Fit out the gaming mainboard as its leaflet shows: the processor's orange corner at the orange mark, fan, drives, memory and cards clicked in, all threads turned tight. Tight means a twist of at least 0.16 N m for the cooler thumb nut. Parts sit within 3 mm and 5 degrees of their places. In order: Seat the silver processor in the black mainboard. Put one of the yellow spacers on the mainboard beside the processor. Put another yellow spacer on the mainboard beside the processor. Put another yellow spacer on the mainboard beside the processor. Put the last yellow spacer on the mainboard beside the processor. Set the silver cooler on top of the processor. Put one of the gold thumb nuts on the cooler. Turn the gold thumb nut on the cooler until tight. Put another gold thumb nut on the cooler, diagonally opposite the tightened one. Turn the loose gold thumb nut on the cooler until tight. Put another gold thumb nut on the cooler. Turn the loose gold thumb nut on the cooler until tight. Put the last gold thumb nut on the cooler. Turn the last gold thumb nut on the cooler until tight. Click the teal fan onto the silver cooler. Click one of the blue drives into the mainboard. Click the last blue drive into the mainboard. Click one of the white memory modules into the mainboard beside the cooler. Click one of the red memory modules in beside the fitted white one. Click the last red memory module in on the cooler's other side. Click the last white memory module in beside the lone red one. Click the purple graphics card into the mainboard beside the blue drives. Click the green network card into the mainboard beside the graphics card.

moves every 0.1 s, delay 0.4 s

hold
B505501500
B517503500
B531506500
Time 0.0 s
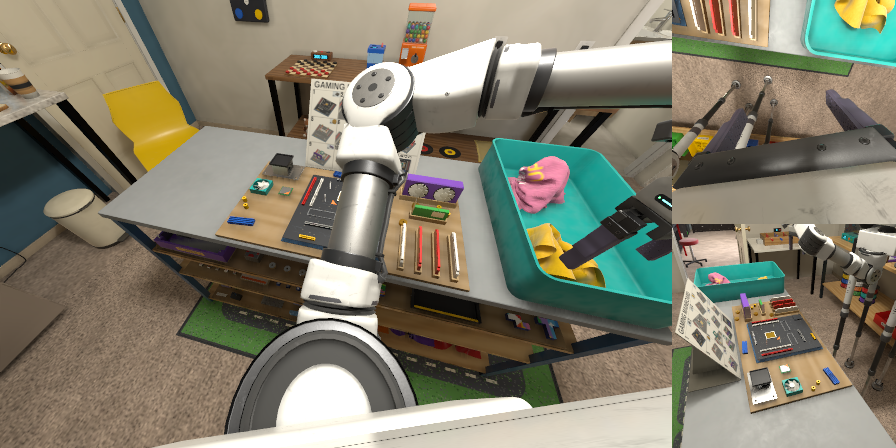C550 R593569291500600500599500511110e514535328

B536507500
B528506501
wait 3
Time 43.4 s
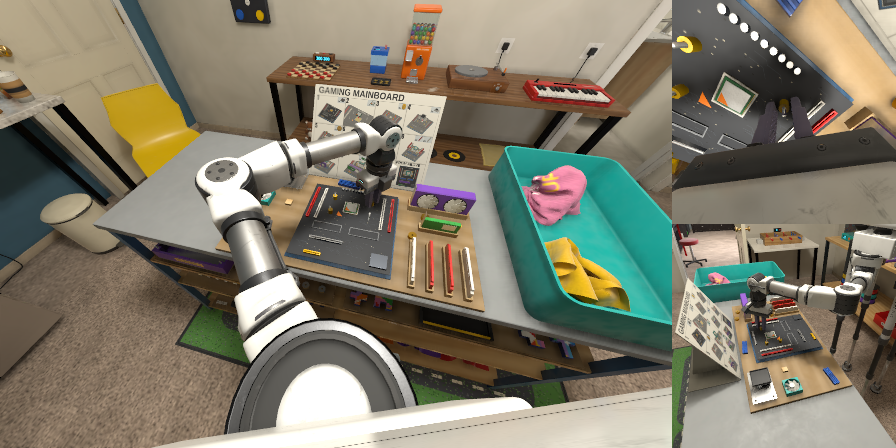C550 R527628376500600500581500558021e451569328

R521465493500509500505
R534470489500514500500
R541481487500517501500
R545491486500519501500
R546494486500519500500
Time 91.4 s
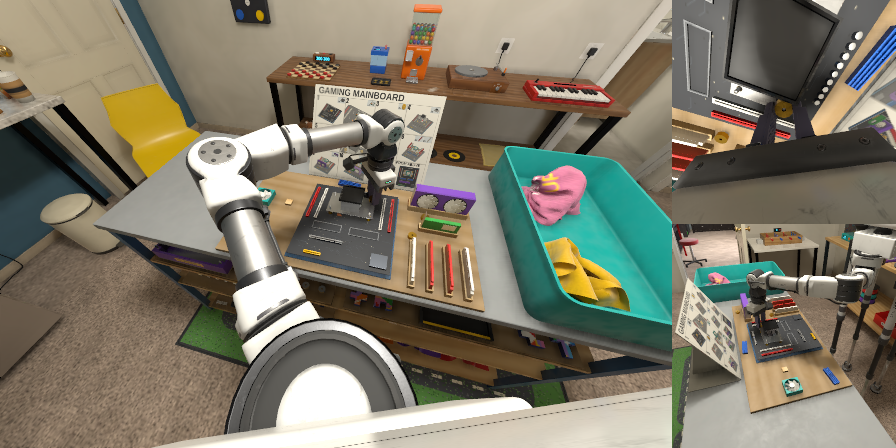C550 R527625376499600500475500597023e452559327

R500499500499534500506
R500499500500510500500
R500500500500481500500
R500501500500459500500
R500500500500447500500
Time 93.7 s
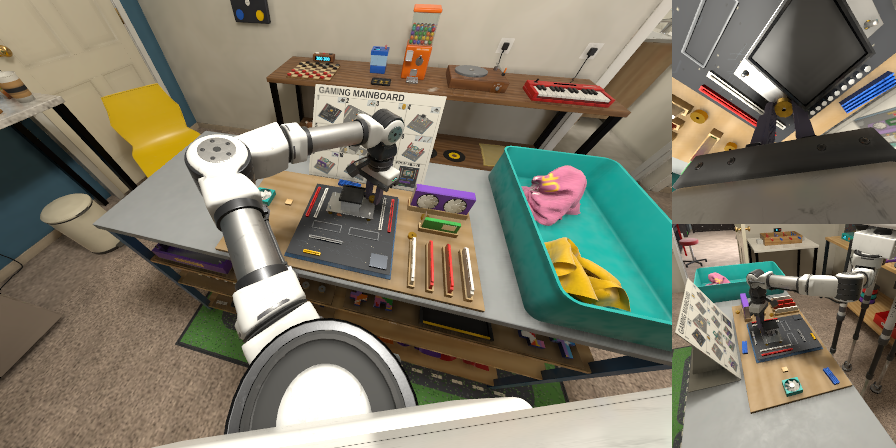C550 R527625376499600500434500575023e452557327

R500500500499555500500
R500500500499555500500
R500500500500555500500
R500500500500552500510
R500500500500534500506
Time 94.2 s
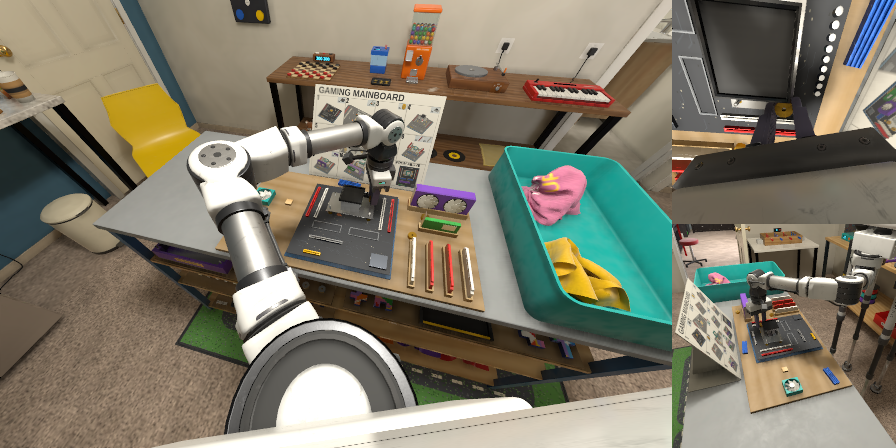C550 R527625376499600500494500600023e452560327

R500500500500511500500
R500500500500481500500
R500500500500459500500
R500500500500447500500
R500500500500445500500
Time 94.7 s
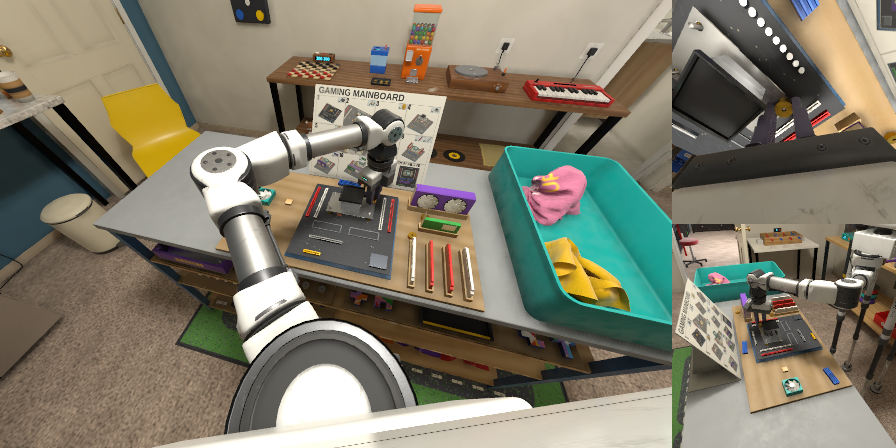C550 R527625376499600500571500570023e451563328

R500500500500445500500
R500500500500445500500
R500500500501445500500
R500499500501448500490
R500500500500466500500
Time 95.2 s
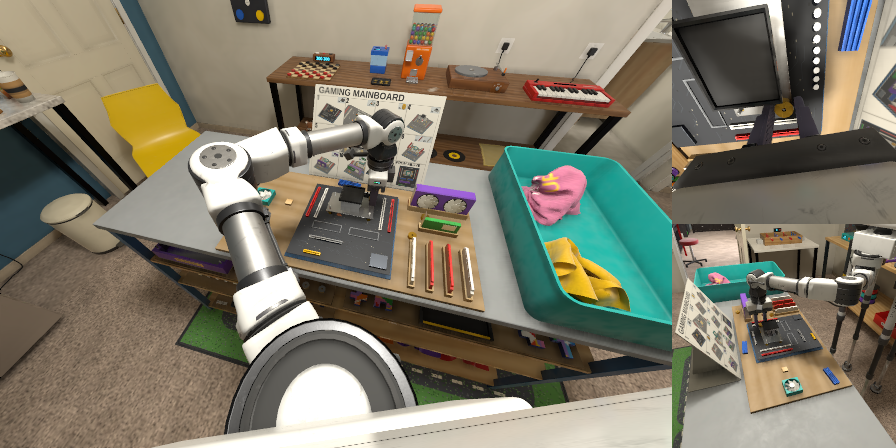C550 R527625376499600500506500600029e452561327

R500500500500489500500
R500500500500519500500
R500500500500541500500
R500500500500553500500
R500500500500555500495
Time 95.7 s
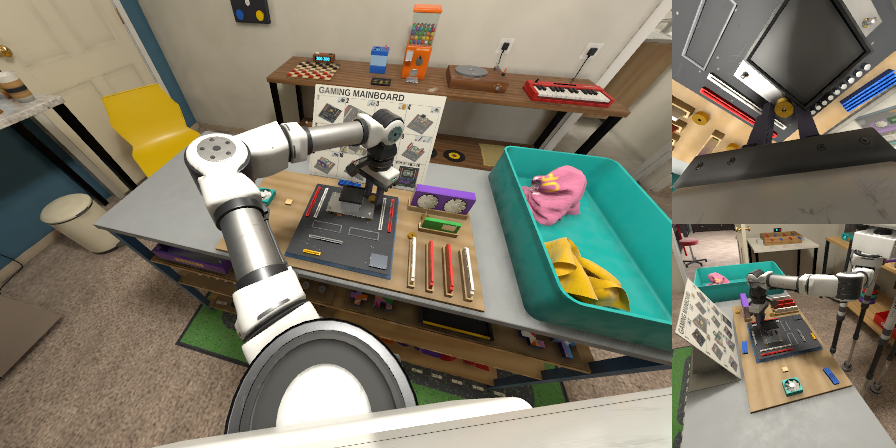C550 R527625376499600500435500576026e452557327

R500499500500555500500
R500499500499555500500
R500499500499556500500
R500499500499552500510
R500499500500534500506
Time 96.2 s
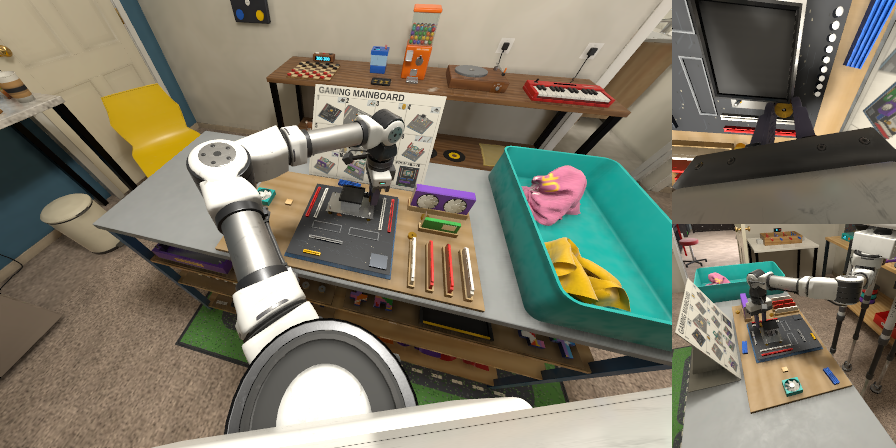C550 R527625376499600500503500600023e452560327

R500499500500510500500
R500500500500481500500
R500501500500459500500
R500500500500447500500
R500500500500445500500
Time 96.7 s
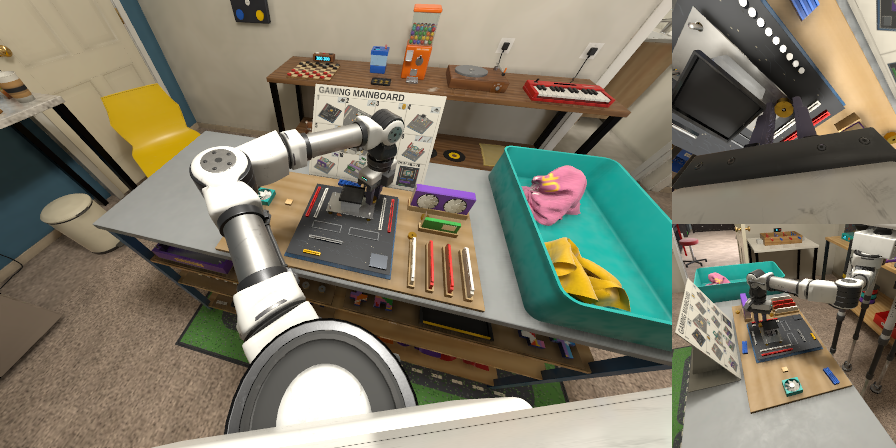C550 R527625376499600500572500569032e452563327

R500500500500445500500e500495499
R500500500500445500500
R500500500500445500500
R500500500501448500489
R500500500501466500500
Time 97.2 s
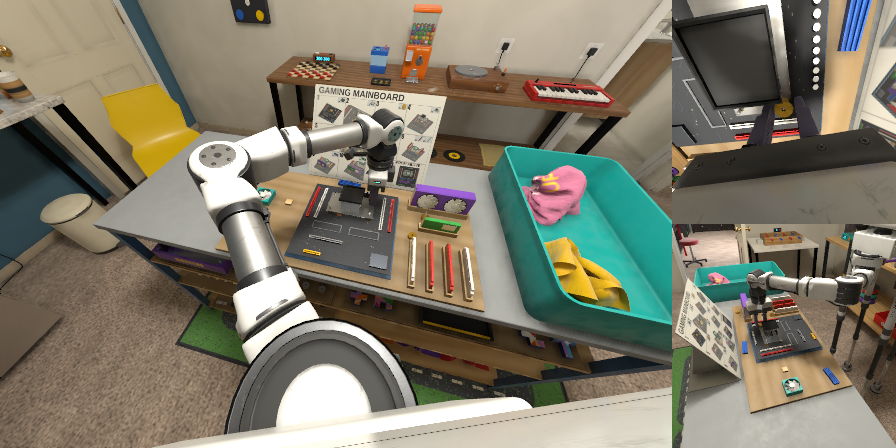C550 R527625377499600500506500600029e452560327

R500500500500490500500
R500500500499519500500
R500500500500541500500
R500500500500553500500
R500500500500553500500
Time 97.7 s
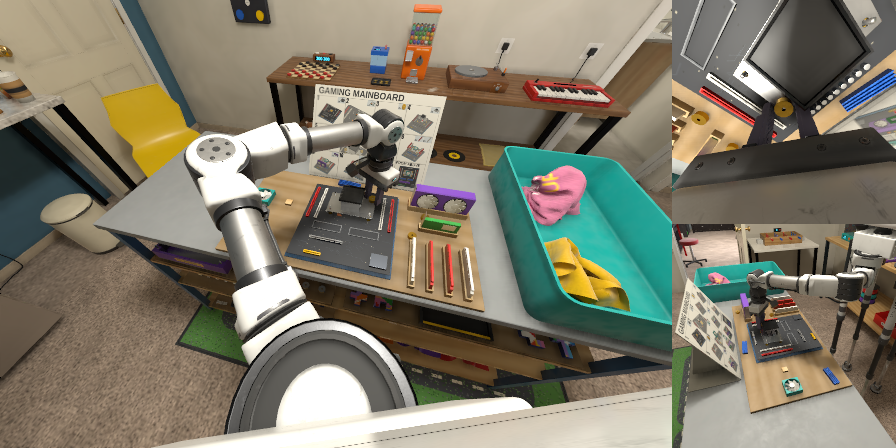C550 R527625377499600500436499576029e452557327

R500500500500541500494
R500500500500492500500
hold
hold
hold
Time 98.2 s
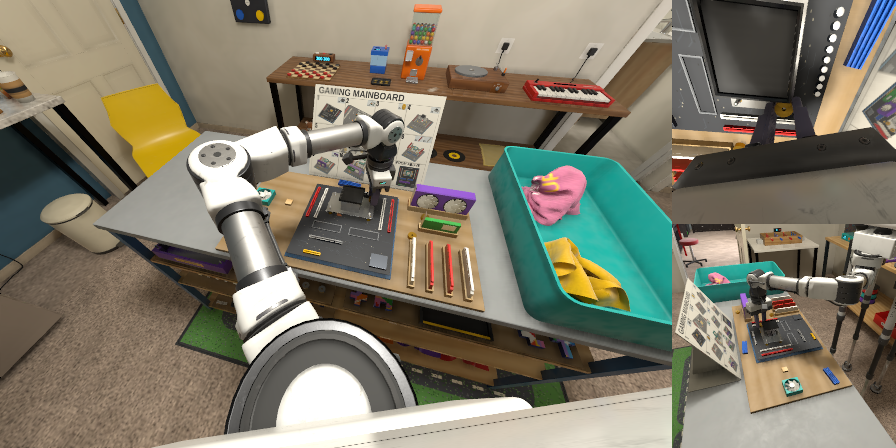C550 R527625376499600500500500600024e452560327

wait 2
R500500500500501500500
R500500500500503500500
R500500500500506500500
R500500500500508500500
R500500500500508500500
hold
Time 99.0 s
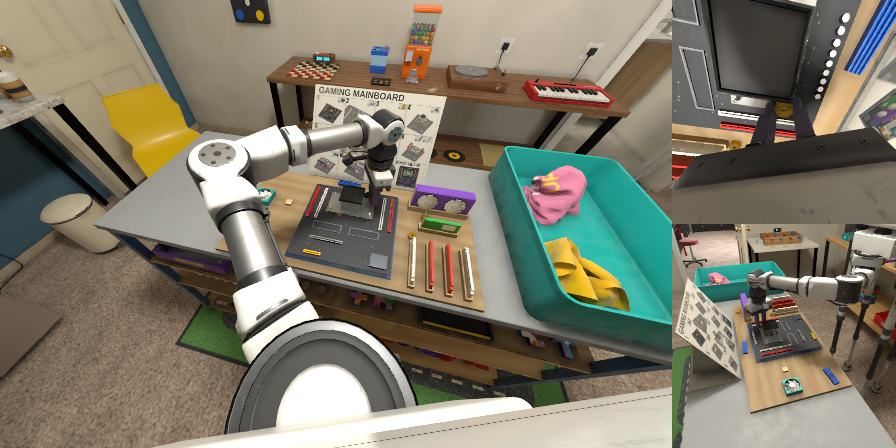C550 R527625376499600500486500599023e452560327

R500500500500503500492
hold
hold
hold
hold
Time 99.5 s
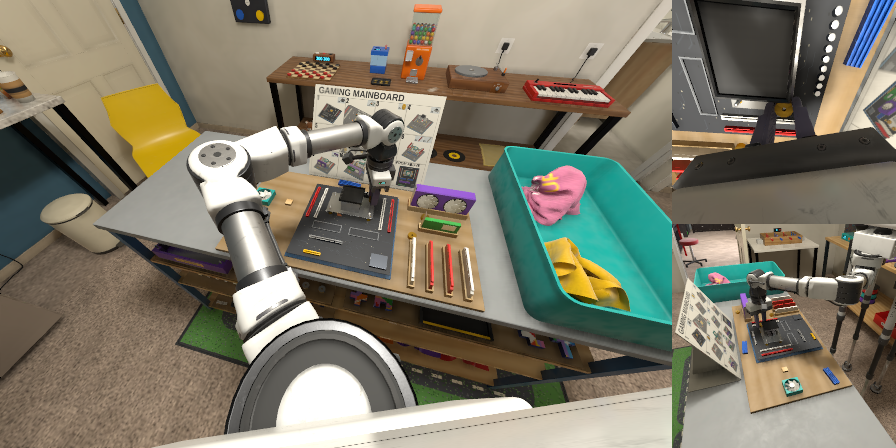C550 R527625376499600500495500600024e452560327

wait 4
R500500500500503500500
R500500500500506500500
R500500500500508500500
R500500500500508500500
hold
R500500500500503500500
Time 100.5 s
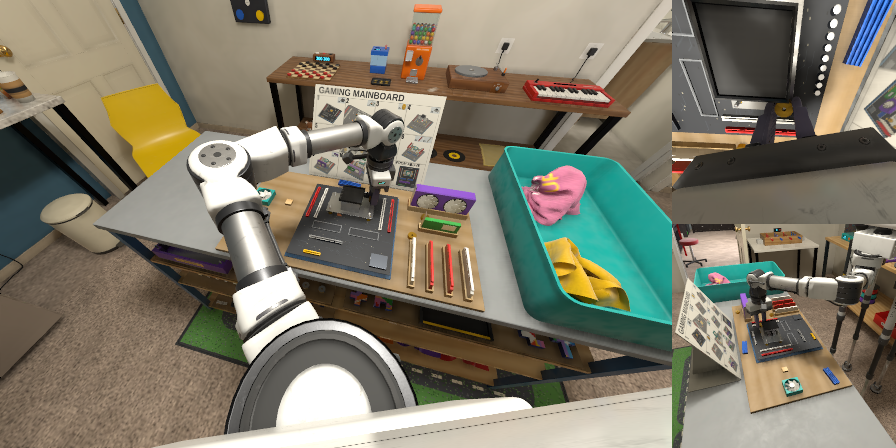C550 R527625376499600500496500600023e452560327

hold
hold
R500500500500501500510
R500500500500501500506
hold
hold
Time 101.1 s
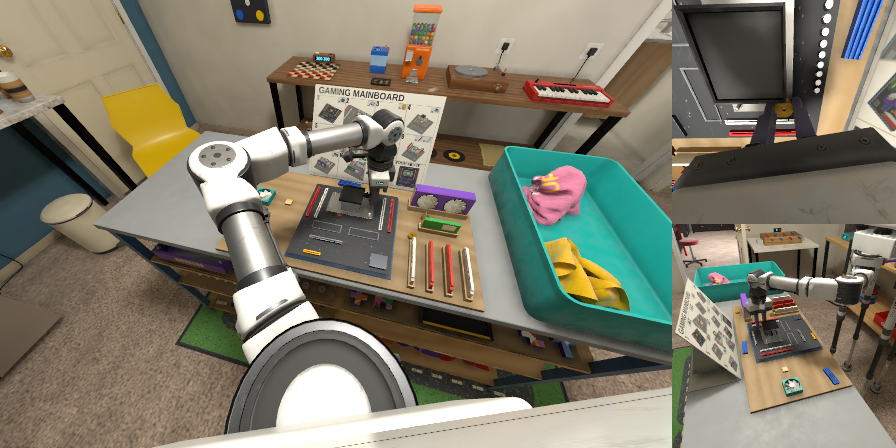C550 R527625376499600500505500600023e452560327

R500498500
R500487500
R502476498500499500500
R509472490500491500500
R518477481500483500507
R524489475500477500500
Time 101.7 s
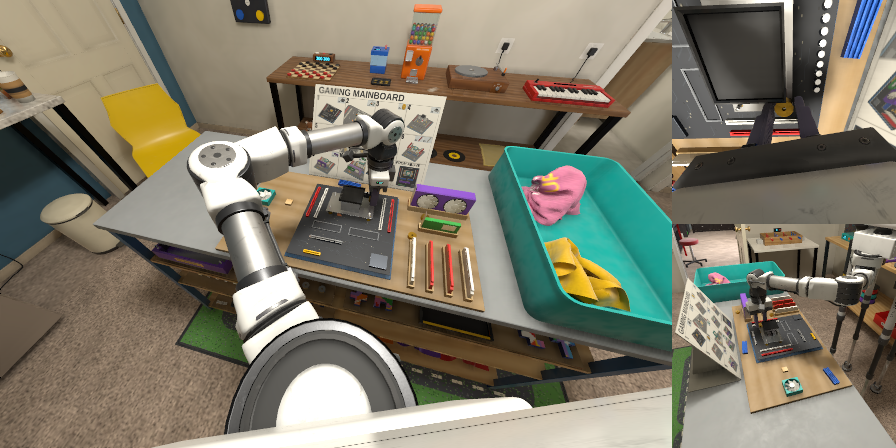C550 R527624376499600500506500600029e452560327

R526499472500475500500
R525506472500475500500
R526508472500475500500
R526510472499474500500
R526511472499474500500
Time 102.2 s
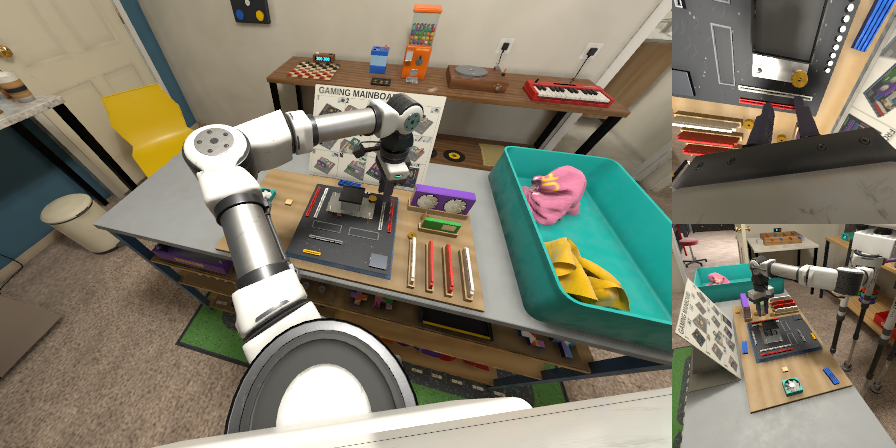C550 R535614369500600500481500598035e454553327

R526513472500474500500
R525515473500476499500
R518520480500482499500
R510522489500490500500
R504516495500496500500
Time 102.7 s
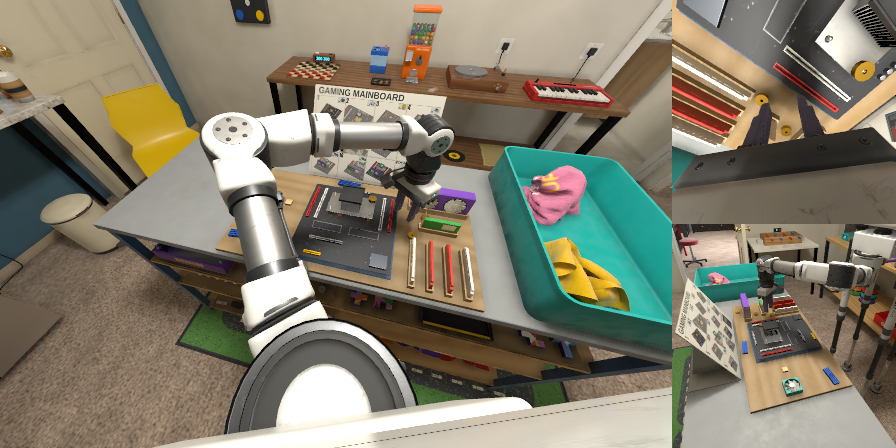C550 R548619354499600500441500581036e461550329

hold
hold
hold
hold
R500508502
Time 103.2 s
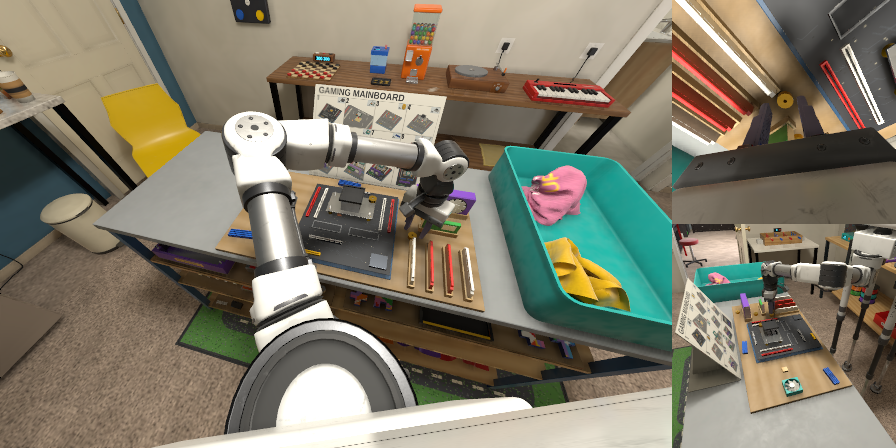C550 R554627347500600500424500566036e467551331

R501515503
R501518503
R500515502
R500509500
hold
hold
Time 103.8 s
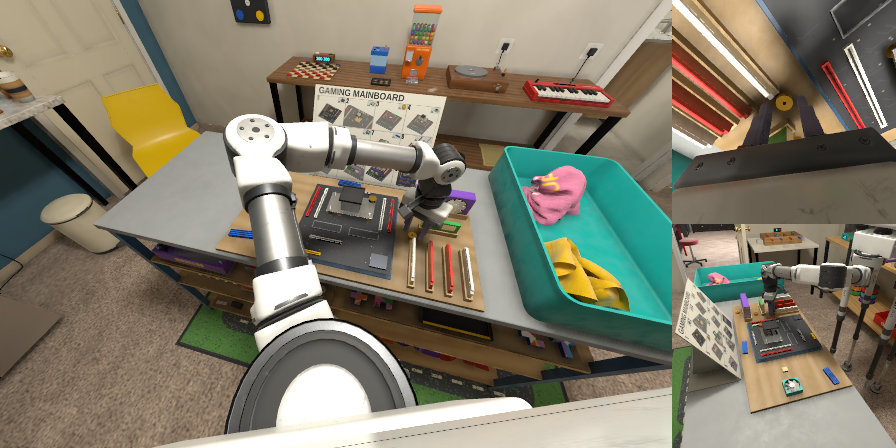C550 R554630348500600500425500566036e467553332

R500500500500500500464
hold
hold
hold
hold
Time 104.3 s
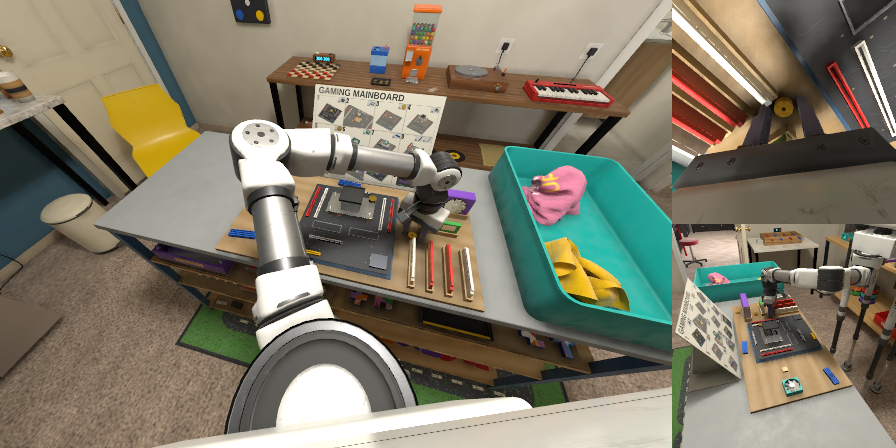C550 R554634348500600500425500566036e467555333

hold
R500498500
R500488500
R499475500
R495461502
R488454504500501500500
R476455508500502500500e478487486
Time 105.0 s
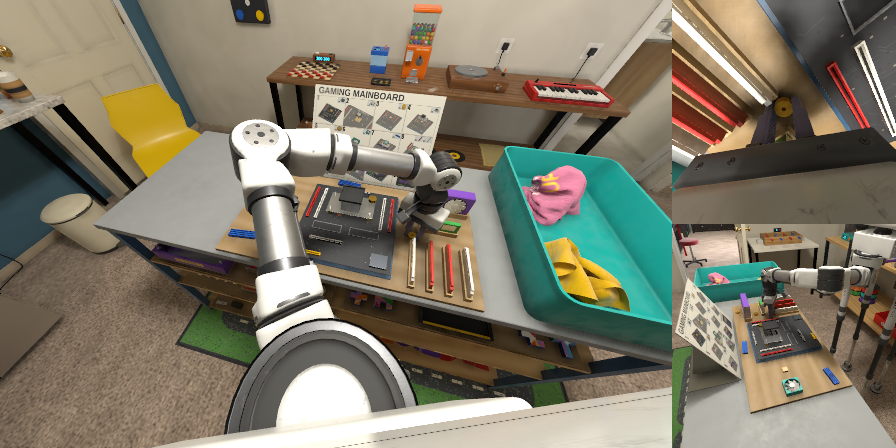C550 R554634348500600500425500566022e468555333

R466462511500503500500e469503487
R458470514e466509486
R455474516500502501500
R454476516500503501500
R453476516500503500500
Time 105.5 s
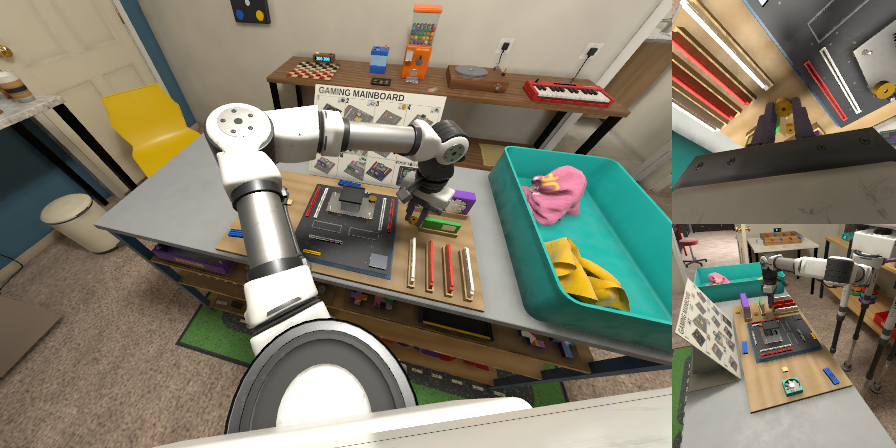C550 R550616350500600500425500567022e462547328

R452482516500503500500
R450488517500503500500
R449495518500503501500
R449500518500503501500
R452510517500503501500
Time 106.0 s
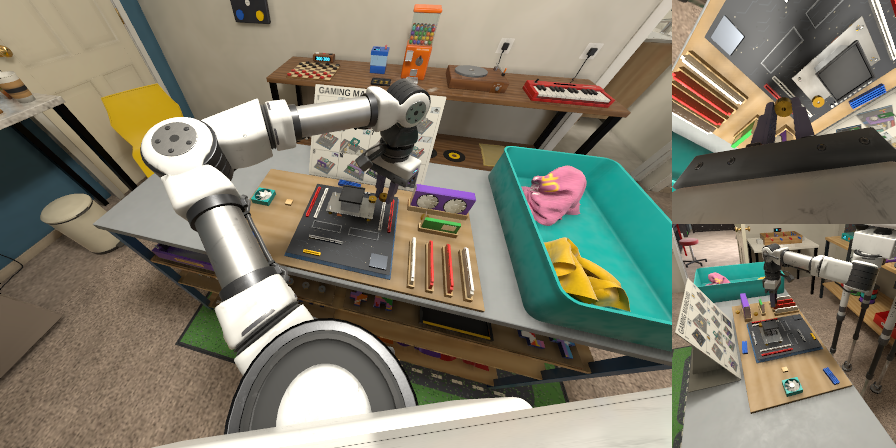C550 R527602357500600500429500570022e445548319

R458521515500503500500e482509484
R471536510e486514490
R485544505e491518497
R496542501
R500532500
